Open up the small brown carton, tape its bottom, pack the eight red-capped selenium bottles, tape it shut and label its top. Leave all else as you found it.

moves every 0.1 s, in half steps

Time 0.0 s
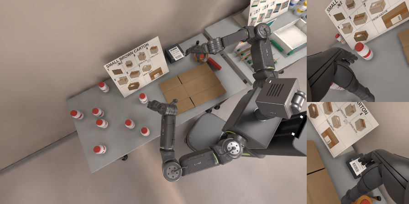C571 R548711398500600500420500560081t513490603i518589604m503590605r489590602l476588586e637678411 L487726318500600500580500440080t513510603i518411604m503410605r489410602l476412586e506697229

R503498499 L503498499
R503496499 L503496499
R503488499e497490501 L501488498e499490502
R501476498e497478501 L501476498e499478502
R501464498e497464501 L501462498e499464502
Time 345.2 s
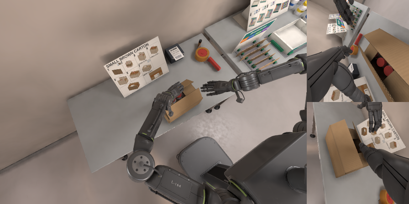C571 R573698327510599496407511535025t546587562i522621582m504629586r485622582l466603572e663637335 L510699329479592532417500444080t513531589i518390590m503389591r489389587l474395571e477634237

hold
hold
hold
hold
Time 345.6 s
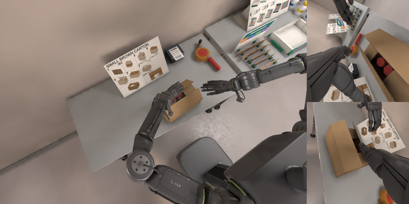C571 R574697327511599496407512535025t546587562i522621582m504629585r485622582l466603572e664637335 L510698329479593531417500444080t513531589i518390590m503389591r489389587l474395571e477634237

hold
L502498496
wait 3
Li500500501
L502500496t500497504i500505505m500503503r500501501l500499499
Lt501490509i500509509m500509508r500505505l500501502
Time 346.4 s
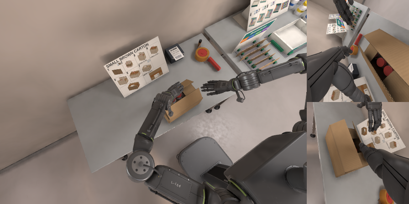C571 R574697327511599496407512535025t546587562i522621582m504629585r485622582l466603572e664637335 L510698329479593531417500444080t512530590i518391591m503390591r489389588l474395571e476634237

Lt501484512i500516511m500512510r500512510l501507508
Lt502484510i500514509m500514510r500515511l501510511
Lt501488506i500513507m500512507l502512511
Lt499494502m500510504r500508505
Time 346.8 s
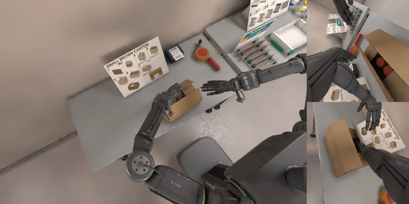C571 R574697327511599496407512535025t546587562i522621582m504629585r485622582l466603572e664637335 L510698329479593531417500444080t514513602i518408603m503405603r489404599l475405581e476634237

Lr500506503
Ll501504503
Rt502499501i500499501
Rt515487508i499493507m500495505r500498502
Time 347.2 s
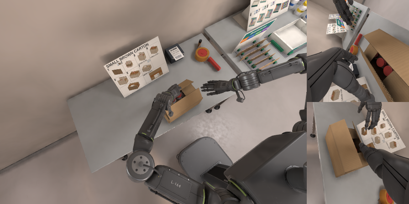C571 R574697327511599496407512535025t547587562i522620582m504629585r485622582l466603572e664637335 L510698329479593531417500444080t513511603i518413605m503410605r489409602l477411585e476634237

Rt519463523i497485513m500487511r502493507l502498502
Rt504439536i496474519m500473517r503485512l504496505
Rt470424535m500471513r504478515l507490510
Rt450434521i498487508m500478508r503476513l508489510
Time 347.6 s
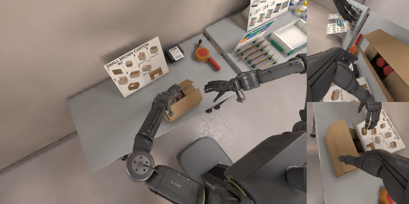C571 R574697327511599496407512535049t562544591i519601598m504609600r487611591l469600575e664637335 L510698329479593531417500444080t513511603i518413605m503411605r489409602l477412586e476634237

Rt461463507i499492504m500486503l505492507
Rt477483499r501491504
Rt491492498r500497501l501497502
Rl501497502
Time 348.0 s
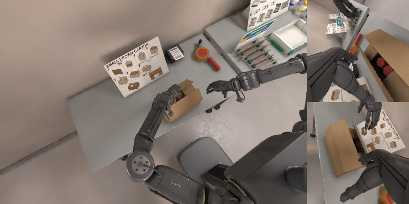C571 R574697327511599496407512535081t515492604i518590604m504590605r490591602l475590584e664637335 L510698329479593531417500444080t513511603i518413605m503411605r489409602l477412586e476634237

Rl502498502
Rl501498502 L499486493499488497500
Rl501499500 L498464483497462489500
L494442474496438482500
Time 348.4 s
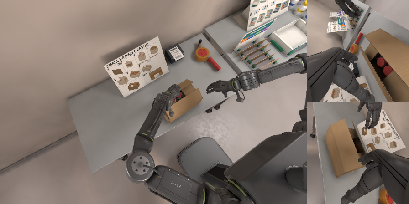C571 R574697327511599496407512535081t513490603i518590604m504590605r489590602l476587586e664637335 L510698328479593530419500442080t513511603i518413605m503411605r489409602l477412586e476632236

L493432467495422477500
Rl500501500 L494428465494416474500
L494430465494414474500
L493434467494412474500
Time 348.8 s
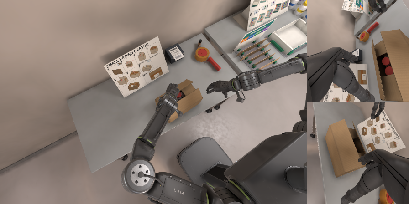C571 R574697327511599496407512535081t513490603i518590604m504590605r489590602l477588585e664637335 L509687323480597517452506413080t513511603i518413605m503411605r489410602l477412586e477621231

L490438467494412474500
L490442467494412474500e505468482
L490444465494412474500e508468486
L490448465494412474500e510466490
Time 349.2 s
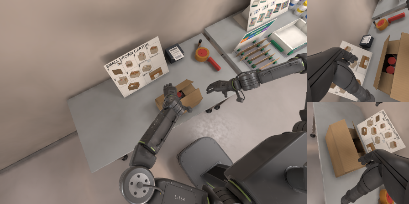C571 R574697327511599496407512535081t513490603i518590604m504590605r489590602l477588586e664637335 L507678318489599507497506400080t513511603i518413605m503411605r489410602l477412586e477616227

L490452465493412476500e512468495
L492462468494426478500e512474500
hold
L500488488497474494500
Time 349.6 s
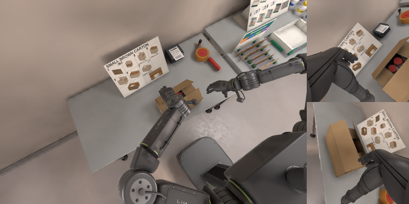C571 R574697327511599496407512535081t513490603i518590604m504590605r489590602l477588586e664637335 L506672313499600501537501407080t513511603i518413605m503411605r489410602l477412586e479612226

hold
hold
L501498498500500500500
hold
hold
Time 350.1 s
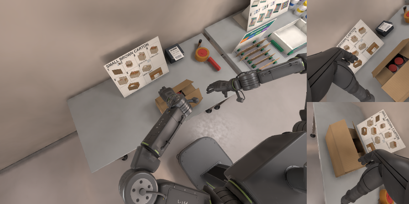C571 R574697327511599496407512535081t513490603i518590604m504590605r489590602l477588586e664637335 L506671313500600500541500409080t513511603i518413605m503411605r489410602l477412586e479611226

L500500496
B505499496
B514498490
B524497482
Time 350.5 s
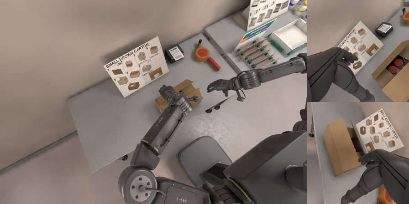C571 R574697330511599496408511537081t513490603i518590604m504590605r489590602l477588586e664637336 L506671316500600501539501408080t513511603i518413605m503411605r489410602l477412586e478611229

B534495475
B542493469
B548492464
B552492461
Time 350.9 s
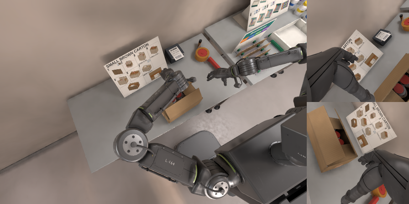C571 R577698349511599495412512545081t513490603i518590604m504590605r489590602l477588586e667637346 L508672342500600500530500405080t513511603i518413605m503411605r489410602l477412586e472611255

B555491459
B555491459
B553491460
B549492463
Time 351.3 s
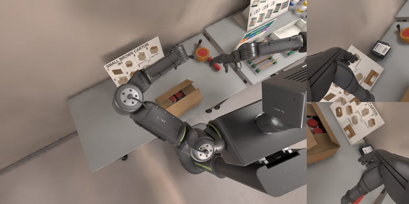C571 R583697372510599493418512555081t513490603i518590604m504590605r489590602l477588586e672637358 L513672373500600500519500402080t513511603i518413605m503411605r489410602l477412586e468611290

B543493467
B536494473
B527496480
B517498487
